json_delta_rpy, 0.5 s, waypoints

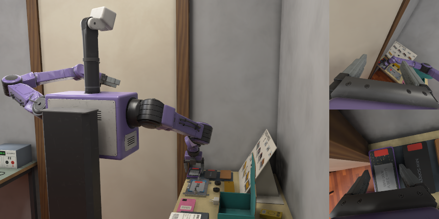R 672 -261 830, 40 6 -91, 14 -99 0, 82. L 532 151 1332, 54 -78 -32, -77 -61 20, 94. Base. Camera -1095 -721 1446, 93 34 -14, 34 -94 -1

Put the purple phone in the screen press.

{"right": {"position": {"x": 0.0, "y": -0.8, "z": 13.5}, "grip": 0.68}, "left": {"position": {"x": 0.3, "y": 0.0, "z": -0.2}}}
